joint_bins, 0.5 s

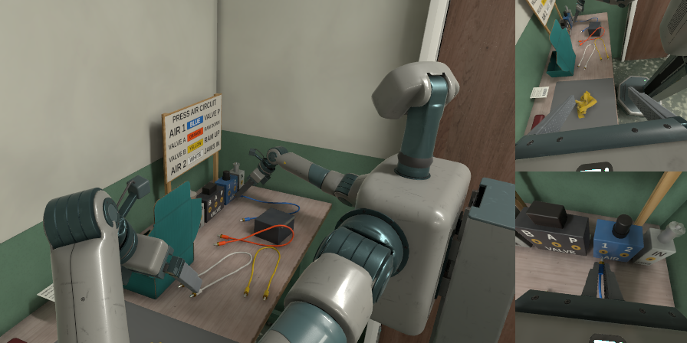R joints 45 40 -21 62 -127 63 -15, 819 -521 861, 61 11 -79, 18 -98 0, 12. L joints 8 73 35 125 126 -101 153, 367 386 1186, 16 -62 -77, -97 -26 0, 128. Torso joints 729. Base. Camera -88 813 1649, 48 -78 -39, -84 -54 5

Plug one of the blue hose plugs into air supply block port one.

128 128 128 128 128 128 128 1 128 128 128 128 128 128 128 255 128 128 128 128
